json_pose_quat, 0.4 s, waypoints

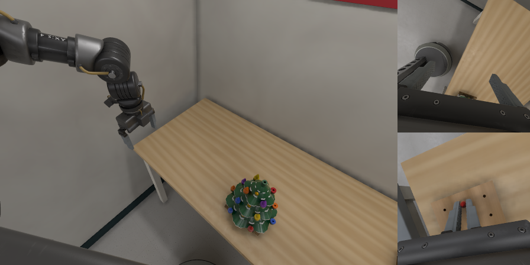R 122 -645 42, -27 21 -94, 63 77 -1, 11. L 501 299 338, 0 0 -100, 94 -34 0, 110. Base. Camera 128 15 813, 66 13 -74, 19 -98 0
{"right": {"position": [0.122, -0.645, 0.042], "rotation": [0.164, -0.331, -0.928, -0.056], "gripper": 0.011}, "left": {"position": [0.501, 0.299, 0.338], "rotation": [0.001, 0.819, 0.573, -0.001], "gripper": 0.110}, "base": [0.000, 0.000, 0.000]}

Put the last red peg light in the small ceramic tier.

{"right": {"position": [0.222, -0.569, 0.093], "rotation": [0.159, -0.388, -0.905, -0.069], "gripper": 0.008}, "left": {"position": [0.501, 0.300, 0.338]}}
